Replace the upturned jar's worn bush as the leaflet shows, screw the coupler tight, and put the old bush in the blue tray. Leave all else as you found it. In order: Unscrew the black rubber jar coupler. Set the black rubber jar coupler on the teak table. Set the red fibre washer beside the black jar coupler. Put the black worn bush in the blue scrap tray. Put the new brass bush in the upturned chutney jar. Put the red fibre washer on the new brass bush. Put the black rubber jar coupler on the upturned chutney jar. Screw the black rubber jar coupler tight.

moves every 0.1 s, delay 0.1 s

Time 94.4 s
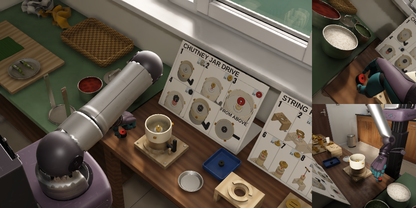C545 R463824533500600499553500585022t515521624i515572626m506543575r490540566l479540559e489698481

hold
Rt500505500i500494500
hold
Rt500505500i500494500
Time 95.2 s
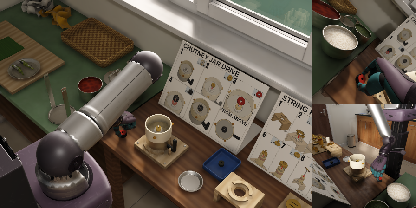C545 R463824533500600499553500585013t515526625i515565626m506543575r490540566l479540559e489698481

Rt500509498i501490497m500500497r500500497l500500497
R500496499i501492498m500500497
R500488499t501511498i501491498m500500497r500500497l501500497
R500477499m500500497r500500497l501501498e503482494
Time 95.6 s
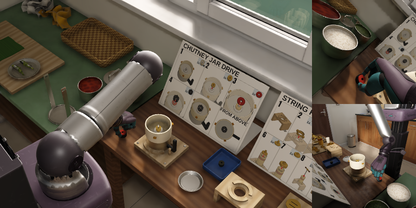C545 R463824533500600499553500585012t515526625i515563626m506543572r490540563l479540556e489698481

R500466499501502500500m500500497l501501498
R500453499500503500500t501509498i501490497m500500497r500500497l500500498
R499438499500504500500m500500497l500500498
R504429497500505500500m500500497r500501497l500500498
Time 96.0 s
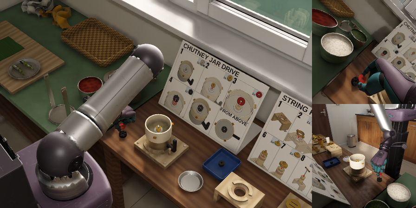C545 R463813533500600500555500584012t515527625i515564626m506544568r490540560l479540554e490691479

R511425494500507500500e495433471
R526434488500508500500t502509498m500500497r500501498l500501498
R544450481500510500500
R559469475500510500500
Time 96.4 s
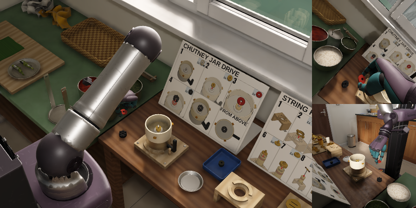C545 R467791531500600500560500580012t515527625i515563626m507544564r490541557l478541551e488670472

R568484472500510501500m500501499r500502499
R570496471500509500500e523490464
R567505472500509500500e525500469
R553514477500507500500
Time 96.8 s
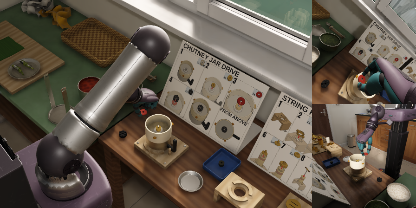C545 R488786523500600500569500573013t516527625i515563626m507544563r490542556l478541551e493661459

R534522484
R516522492
R506516496
hold
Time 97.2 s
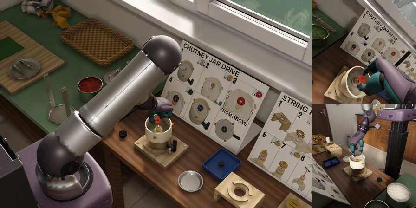C545 R499792519500600500572500569013t516527625i515563626m507545563r490543556l478541551e500665454

hold
hold
hold
hold
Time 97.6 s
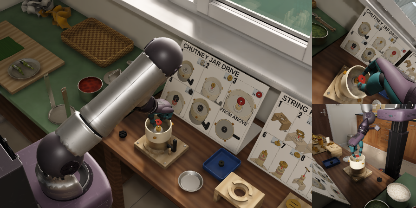C545 R499794518500600500572500569013t516527625i515563626m507545563r490543556l478541551e501667455

hold
R500502500
R500505500
R500509500
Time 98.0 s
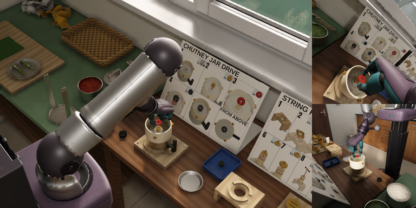C545 R499794519500600500572500569013t516527625i515563626m507545563r490543556l478541551e501667455

R500511499t500510498i501491498
R500512499
R500511499
R500511499
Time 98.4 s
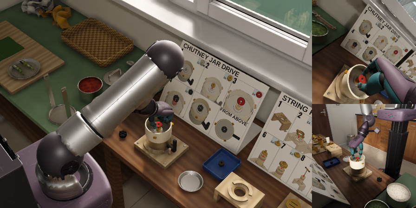C545 R499798519500600500572500569012t515527625i515564626m507545563r490543556l478541551e502670456

R500511499
R500508499
hold
hold
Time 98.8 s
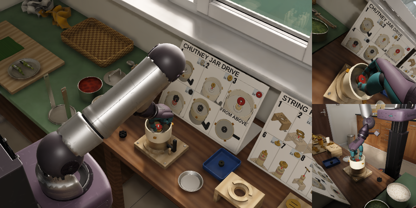C545 R499801519500600500572500569012t515527625i515564626m507545563r490543556l478541551e503673457

hold
Rt501507498i501493498
Rt500502499i500498499
Rt500499500i500501500
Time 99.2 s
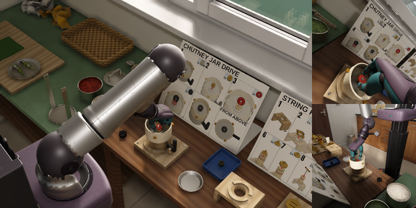C545 R499801519500600500572500569013t515527625i515564626m507545563r490543556l478541551e503674457

Rt500497500i500503500
Rt500495500i500505500
Rt500492500i500509500m500501503r500500503l500500503
Rt501497500i500506500m500500506r500499504l500499503
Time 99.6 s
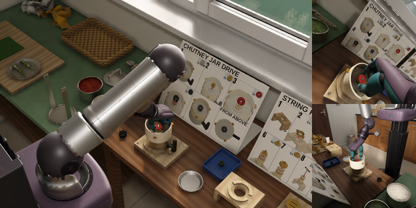C545 R499801519500600500572500569019t514522625i515568626m507545563r490543556l478541551e503674457

Rm500500506r500498507l501498506
Rt500502500m500500506r500499504l500499504
Rm500499505r499501503l500500503
R499497499t500501500r500500502l500500502
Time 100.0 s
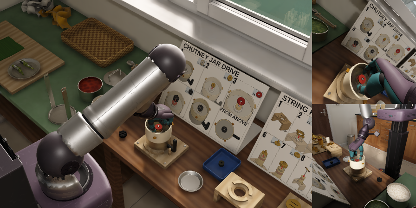C545 R499801519500600500572500569023t515521625i515573626m507545571r490541563l478540557e503674457

R499491499r500500502l501499502
R499484499m500500501l500500501e496487495
R500474498r500499501l500500501e492478492
R498467499r500499501e489472490
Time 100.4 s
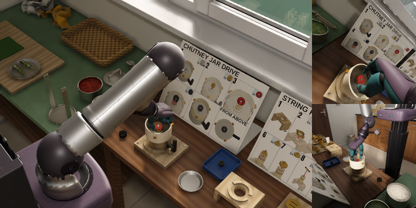C545 R499798519500600500572500569022t515521625i515573626m507543573r490541565l478539559e503672457

R486464504500499500500e483469495
R471466510500497500500r500500501
R452476517500494500500
R439487523500492500500
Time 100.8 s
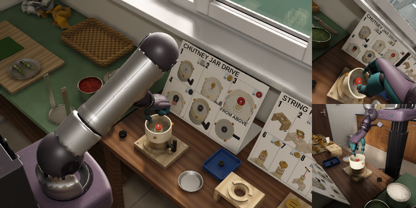C545 R494788521500600500571500570022t515521625i515573626m507544574r490540566l478539559e498663455

R430498526500490500500
R429507526500490500500e477516538
R436524523500490500500e484531540
R449542518500490500500e491546541
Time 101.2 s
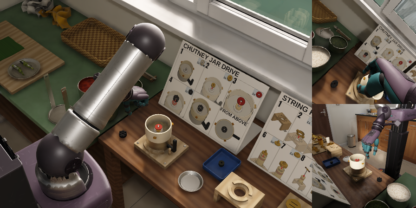C545 R473787529500600500564500577022t515521625i515573626m507544574r490540566l478539559e490663464

R467560510500491500500e499559537
R483568505500492500500e503564531
R493562500500494500500e506558521
R497549499501495500500
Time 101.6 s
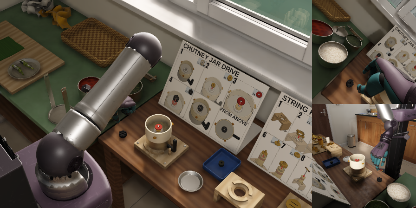C545 R463805533500600499556500583022t515521625i515573626m507544574r490540566l478539559e488678476

R499531498
hold
hold
hold
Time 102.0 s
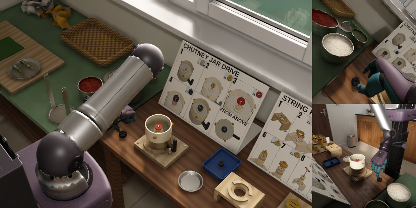C545 R462816533500600500553500585022t515521625i515573626m507544574r490540566l478539559e490690479

hold
hold
hold
R500506499t500497500i500502500
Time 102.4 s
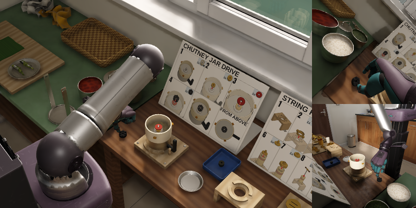C545 R462816533500600500553500585022t515521625i515573626m507544574r490540566l478539559e490691479

R501514499
R501521499
R500523498
R500523499
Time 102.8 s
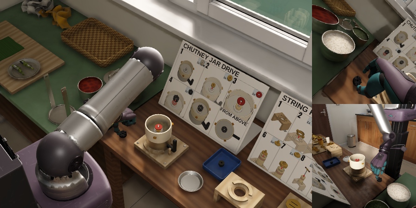C545 R463820533500600500553500585026t515519625i515575626m507544574r490540566l478539559e490694480

R500521499
R500515499
hold
hold
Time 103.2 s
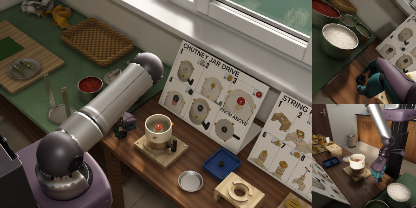C545 R463826533500600500553500585026t515518625i515575626m507544574r490540566l478539559e490700481

R500500498
hold
Ri500500499
Ri500500499
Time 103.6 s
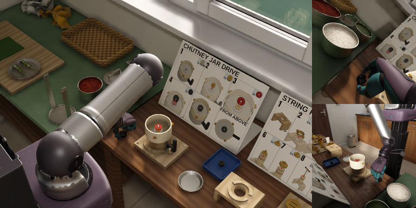C545 R463827533500600500553500585026t515518625i515575626m507544574r490540566l478539559e490701482

hold
hold
hold
Rt500505500i500496501
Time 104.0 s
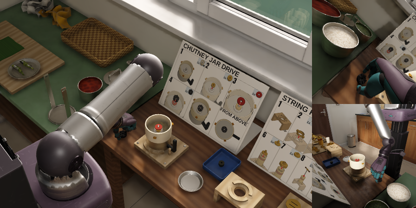C545 R463827533500600500553500585026t515519624i515575625m507544574r490540566l478539559e490701482

hold
Rt500505500i500496500
Rt500505500i500493500
Rt500504500
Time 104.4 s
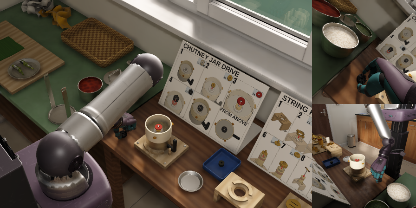C545 R463827533500600500553500585020t515523625i515572626m507544574r490540566l478539559e490701482

Rt500505500i500494500
Rt500504499i500494498
Rt501511497i502487496m500500498r500500498l501500498
Rt501518494i503481494m500500497r500500497
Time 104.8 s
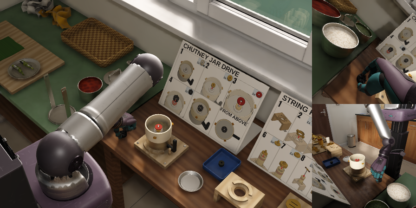C545 R463827533500600500553500585016t515525625i515568626m507544574r490540566l478539559e490701482

Rt501514496i502486496m500500497l501500497
R500496499t501509498i501492498m500500497r500500497
R500489499m500500497r500500497l501500498
R500479499500495500500m500500497r500500497l500500498
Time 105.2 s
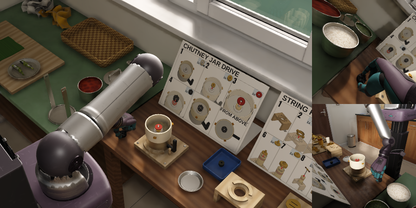C545 R463827533500600500553500585015t515526624i515568625m507544570r490540562l479539556e490701482

R500470499500487500500t500508498i501491498m500500497r500500497l500500498e507471489
R500458500500476500500e511458481
R500445500500464500500m500500497r500501497l500501498
R501434499500454501500t501510498i502490498m500500497l500501498
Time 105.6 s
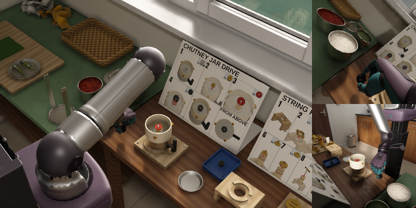C545 R463817533500600500539500592015t515526624i515568625m507544566r491540559l479540554e491693479

R502429497500446500500t501512497i502488497l500501498
R508433494500442500500t501514497i502486497m500501498r499501498
R516443491500439500500t502516496i502484496l500501499
R526456487499438500500t502518495i502483495r499501499
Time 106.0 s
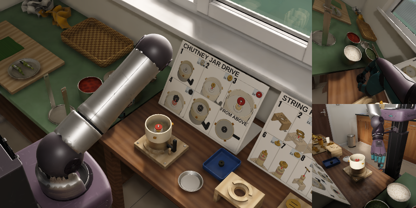C545 R463796533500600501484499599015t515526624i515567625m507544563r490541557l478541552e495673466

R536469483499437500500t502520495i503481494r500502499e539513454
R544480480500437500500e536527466
R550489479500436501500
R553495478500436501500t502519494
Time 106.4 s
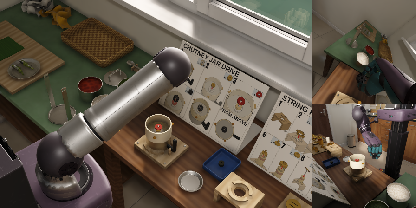C545 R474787529501600500425501567015t515527624i516567625m507545563r490543556l478542551e506672451

R554498478500436501500
R552502478499436501500
R549506480499437500500
R539512483499442500500
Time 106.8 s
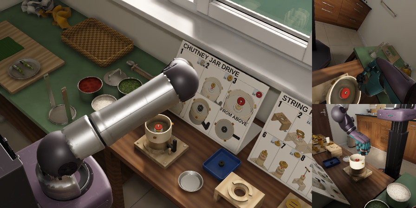C545 R490786522500600501400500504014t515527624i516567625m507545563r490543556l478542551e512684451

R527519488499450500500
R514520493498464500500
R506515496499478500500
R501507498499490500500
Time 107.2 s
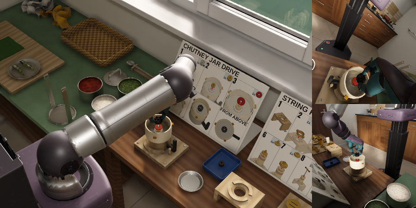C545 R499791519500600500411500454014t515527624i516567625m507545563r490543556l478542551e509694460

Rt502513497i501487496
R500500499t501508498i500492498
hold
Rt501508498
